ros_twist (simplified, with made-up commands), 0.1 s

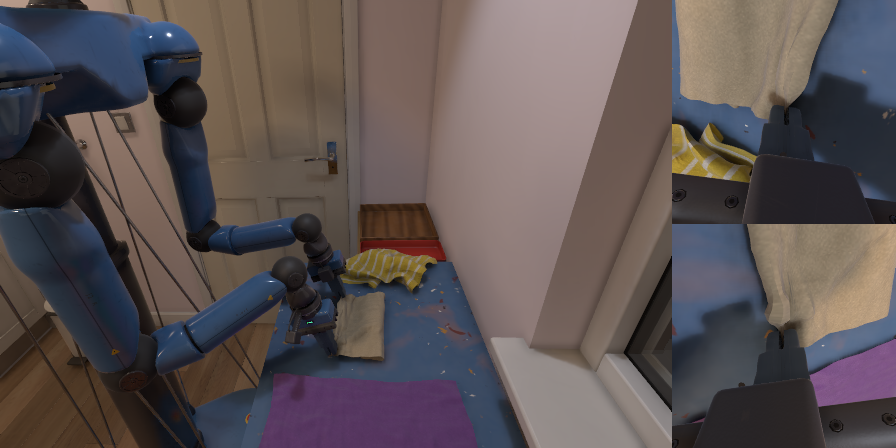R 418 -35 852, 34 -2 -94, 94 -5 34, 2. L 432 156 856, 34 0 -94, -94 0 -34, 2. Base. Camera 494 -612 1504, -7 87 -48, 100 6 -5

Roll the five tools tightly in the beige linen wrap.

right_twist: {linear: {x: 0.000, y: 0.003, z: -0.009}, angular: {x: 0.00, y: 0.00, z: 0.00}}
right_gripper: {position: 0.004}
left_twist: {linear: {x: -0.008, y: -0.001, z: -0.024}, angular: {x: 0.00, y: 0.00, z: 0.00}}
left_gripper: {position: 0.004}
cmd_vel: {linear: {x: 0.000, y: 0.000}, angular: {z: 0.00}}
